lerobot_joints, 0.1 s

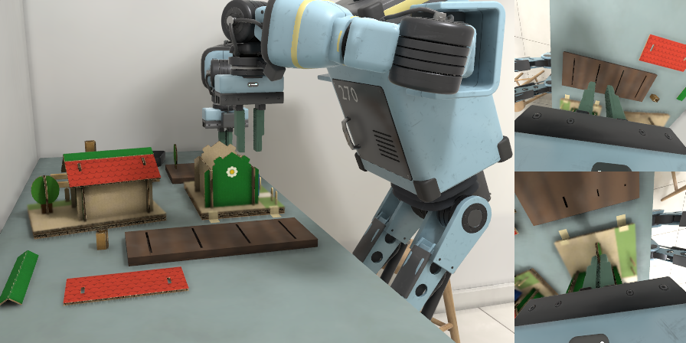R joints 106 41 -93 121 81 -86 -10, 403 -150 76, 0 1 -100, -100 0 0, 3. L joints 112 56 -79 113 93 -99 -33, 456 273 186, -1 0 -100, 100 1 -1, 20. Torso joints 431. Base. Camera 695 1144 361, -27 -93 -24, -96 28 1
{"right_j1.pos": 105.7, "right_j2.pos": 41.3, "right_j3.pos": -92.7, "right_j4.pos": 121.3, "right_j5.pos": 80.6, "right_j6.pos": -85.6, "right_j7.pos": -9.6, "right_grip.pos": 3, "left_j1.pos": 111.7, "left_j2.pos": 56.0, "left_j3.pos": -79.2, "left_j4.pos": 113.0, "left_j5.pos": 92.7, "left_j6.pos": -99.0, "left_j7.pos": -32.5, "left_grip.pos": 18, "t1.pos": 430.7, "forward.pos": 0.0, "left.pos": 0.0, "turn_left.pos": 0.0}

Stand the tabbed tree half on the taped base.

{"right_j1.pos": 105.7, "right_j2.pos": 41.3, "right_j3.pos": -92.7, "right_j4.pos": 121.3, "right_j5.pos": 80.6, "right_j6.pos": -85.6, "right_j7.pos": -9.7, "right_grip.pos": 19, "left_j1.pos": 111.7, "left_j2.pos": 55.9, "left_j3.pos": -79.2, "left_j4.pos": 112.9, "left_j5.pos": 92.7, "left_j6.pos": -99.0, "left_j7.pos": -32.5, "left_grip.pos": 18, "t1.pos": 430.7, "forward.pos": -0.1, "left.pos": 0.1, "turn_left.pos": 0.0}
